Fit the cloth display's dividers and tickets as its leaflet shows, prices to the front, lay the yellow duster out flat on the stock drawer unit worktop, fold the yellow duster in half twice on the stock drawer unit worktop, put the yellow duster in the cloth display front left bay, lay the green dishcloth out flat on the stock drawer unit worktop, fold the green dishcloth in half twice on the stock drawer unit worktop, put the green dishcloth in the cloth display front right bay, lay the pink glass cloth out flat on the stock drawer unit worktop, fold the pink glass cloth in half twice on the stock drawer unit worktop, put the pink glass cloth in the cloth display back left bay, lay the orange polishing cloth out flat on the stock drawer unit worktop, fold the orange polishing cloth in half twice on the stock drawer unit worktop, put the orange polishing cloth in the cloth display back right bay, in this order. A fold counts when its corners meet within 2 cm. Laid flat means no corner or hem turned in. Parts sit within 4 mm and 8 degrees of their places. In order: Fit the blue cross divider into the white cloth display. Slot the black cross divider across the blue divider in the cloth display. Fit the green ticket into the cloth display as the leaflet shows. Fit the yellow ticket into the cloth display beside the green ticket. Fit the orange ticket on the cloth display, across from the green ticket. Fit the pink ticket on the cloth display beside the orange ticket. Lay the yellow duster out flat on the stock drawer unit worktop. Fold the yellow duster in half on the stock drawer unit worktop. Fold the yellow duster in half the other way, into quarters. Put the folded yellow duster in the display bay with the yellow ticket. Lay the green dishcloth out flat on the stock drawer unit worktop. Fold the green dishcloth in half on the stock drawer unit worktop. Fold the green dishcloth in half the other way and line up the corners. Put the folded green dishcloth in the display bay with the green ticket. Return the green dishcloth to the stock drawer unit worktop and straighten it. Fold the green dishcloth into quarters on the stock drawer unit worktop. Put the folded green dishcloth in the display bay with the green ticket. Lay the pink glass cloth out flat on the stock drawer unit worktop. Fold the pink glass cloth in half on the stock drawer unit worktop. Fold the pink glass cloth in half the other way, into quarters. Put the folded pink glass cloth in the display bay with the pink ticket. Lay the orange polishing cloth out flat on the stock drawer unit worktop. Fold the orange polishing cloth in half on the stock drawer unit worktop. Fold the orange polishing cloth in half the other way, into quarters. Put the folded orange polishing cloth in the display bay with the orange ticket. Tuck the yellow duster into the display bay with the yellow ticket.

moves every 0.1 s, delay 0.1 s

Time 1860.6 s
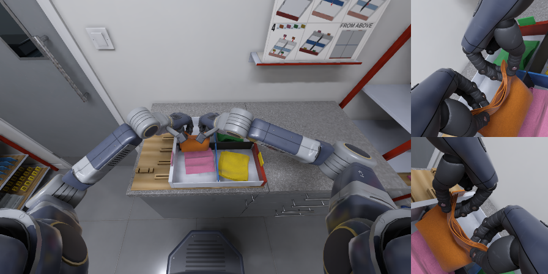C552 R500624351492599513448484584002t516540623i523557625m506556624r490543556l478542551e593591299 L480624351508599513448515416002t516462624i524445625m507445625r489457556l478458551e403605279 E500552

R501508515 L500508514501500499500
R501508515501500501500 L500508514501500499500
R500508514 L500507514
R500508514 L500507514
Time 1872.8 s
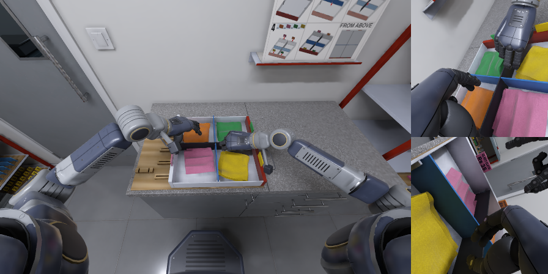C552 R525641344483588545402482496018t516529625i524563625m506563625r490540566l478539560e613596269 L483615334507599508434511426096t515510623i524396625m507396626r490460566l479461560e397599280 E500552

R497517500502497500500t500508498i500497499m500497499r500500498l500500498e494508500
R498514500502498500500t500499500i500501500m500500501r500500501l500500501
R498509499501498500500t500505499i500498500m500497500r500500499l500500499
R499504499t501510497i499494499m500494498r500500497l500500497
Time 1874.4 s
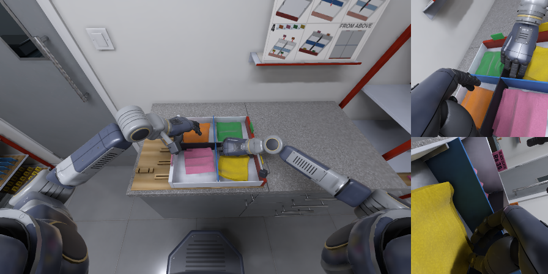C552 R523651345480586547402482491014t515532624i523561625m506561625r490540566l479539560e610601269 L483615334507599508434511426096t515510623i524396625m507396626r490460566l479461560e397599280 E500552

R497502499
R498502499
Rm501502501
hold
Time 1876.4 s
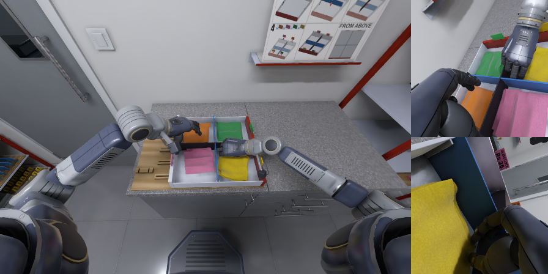C552 R523652345480586547402482491014t515533624i523561625m506561625r490540566l479539560e609602269 L483615334507599508434511426096t515510623i524396625m507396626r490460566l479461560e397599280 E500552

hold
Rm500503500
hold
Rt502499500m500501500
R498500498501500500500t501504499i500498499m500498499r500500499l500500499
R499499498502499500500t501510498i500495499m500496499r500500497l500500497
R499499499503498500500t502516495i499493497m500493497l501500497
R501498499504498500500t502515495i499493498m500494498r500500497
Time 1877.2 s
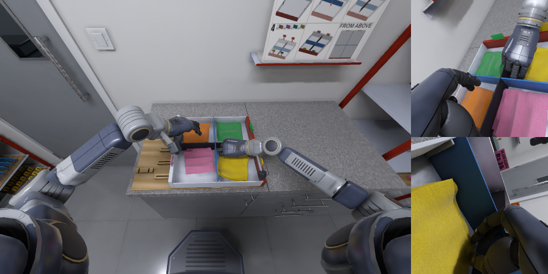C552 R523652345479585548402482490004t515539623i523558624m506558624r490540564l479539558e609603268 L483615334507599508434511426096t515510623i524396625m507396626r490460566l479461560e397599280 E500552

R501499499505500501500t501508497r500500497l501501498
R500501498504501501500t499489504i501504502m500505503r500500502l500500502
R500499499500500500500r500501503
Rl500500503
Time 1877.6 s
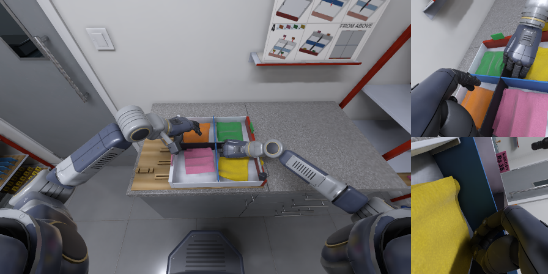C552 R523652345478582553402481488000t516544621i523555624m506555623r490540562l479540556e609605265 L483615334507599508434511426096t515510623i524396625m507396626r490460566l479461560e397599280 E500552

Rr500500502l500500502
hold
hold
hold
R500501498502500500500
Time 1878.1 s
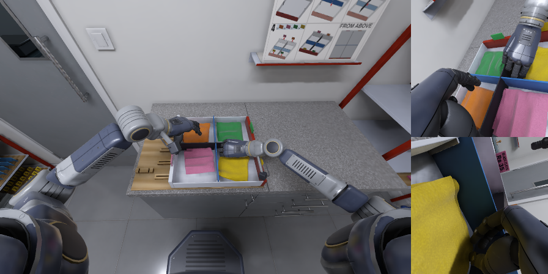C552 R523652345478583552402482488010t515535624i524559625m506559625r490540566l479539560e609604266 L483615334507599508434511426096t515510623i524396625m507396626r490460566l479461560e397599280 E500552

R501503498504500501500
R501503499
R500502499
R500502499t501498500
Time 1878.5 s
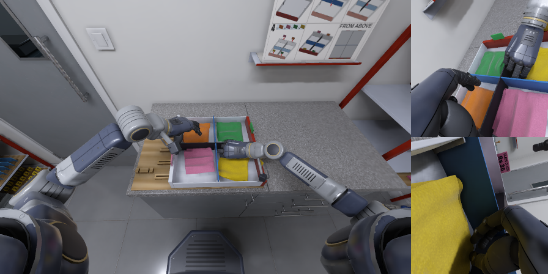C552 R523652345477581555403481487009t514535624i524559625m506559625r490540566l479539560e608606264 L483615334507599508434511426096t515510623i524396625m507396626r490460566l479461560e397599280 E500552

hold
Ri500501500
R500501499500500500500
Rt502497501
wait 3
Rt502497501i500500501
hold
hold
Rt503497501
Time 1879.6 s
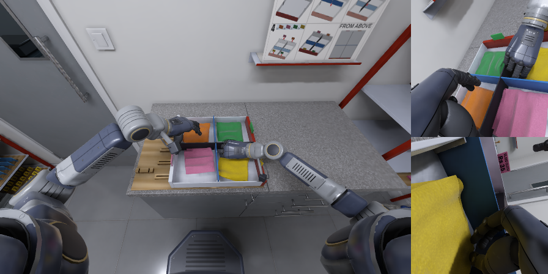C552 R523652345477580555403481487010t514534624i523559626m506559625r490540566l479539560e608606264 L483615334507599508434511426096t515510623i524396625m507396626r490460566l479461560e397599280 E500552

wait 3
R500501499500501500500t503497502i501501500
Rt502499501i500498500m500499500
R499501499499500501500t501505499i500495499m500497499r500500499l500500499
R499502499499500502500t501508497i499494498m500495498r500500497l500500497
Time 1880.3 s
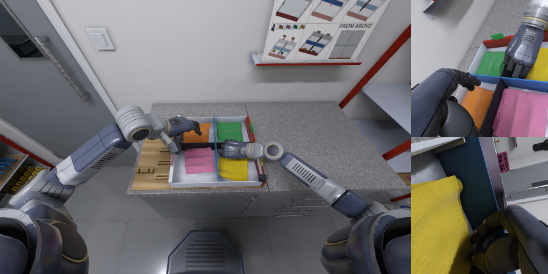C552 R523652345477580555403480488008t515535625i524557626m506558625r490540566l479539560e608606263 L483615334507599508434511426096t515510623i524396625m507396626r490460566l479461560e397599280 E500552

R499501499t501506498i499496499m500497499
Rt501502499r500500497l501500497
Rt501501500r500500497l501500498
Rt501502500i500498499m500499500r500500497l500501498
R499501500500500501500r500500497l500501498
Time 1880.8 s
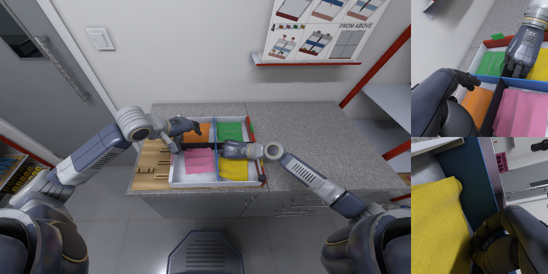C552 R523652345476580554403479488000t515541623i523554625m506555624r490540561l479539556e608607263 L483615334507599508434511426096t515510623i524396625m507396626r490460566l479461560e397599280 E500552

R499501500500500502500i500498499r500501498l500501498
Rt500502500i500498500m500499500r500501498l500501498
hold
Ri500498500m500499500r499501498
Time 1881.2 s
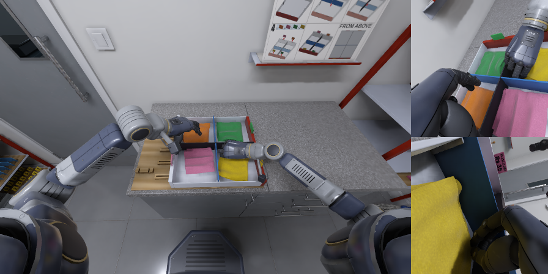C552 R522653345474580554403477488000t515543623i523553625m506554624r490541559l479541553e607608262 L483615334507599508434511426096t515510623i524396625m507396626r490460566l479461560e397599280 E500552

Rt500502499i500497499m500498499
R500501499
Rm500498500
R500501499r500501500
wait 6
R500500499
hold
R500501499
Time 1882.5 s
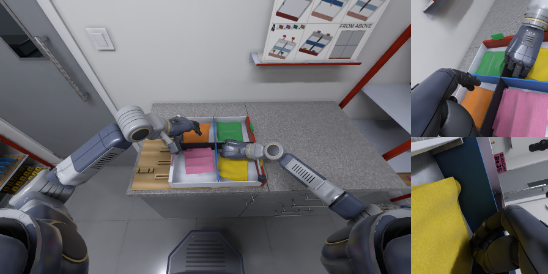C552 R522652345474580554403477488000t515543623i524552624m506552624r490543558l479541553e607608262 L483615334507599508434511426096t515510623i524396625m507396626r490460566l479461560e397599280 E500552

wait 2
R501499499t501504499i499497499m500499499
R501498499t501510496i498494498m499496497
R501496499t502514494i498492497m499494496r500500499l500500499
R501495499
